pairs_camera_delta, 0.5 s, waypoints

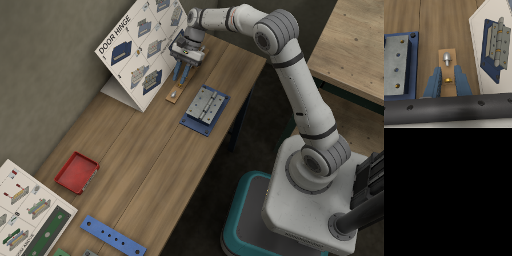R -48 -180 1374, -33 86 38, -88 -42 19, 21. Camera 2069, 2 -45 -89

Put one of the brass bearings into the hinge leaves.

position x=+3 y=+12 z=+28 rotation rx=+0.2 ry=+0.1 rz=+0.0
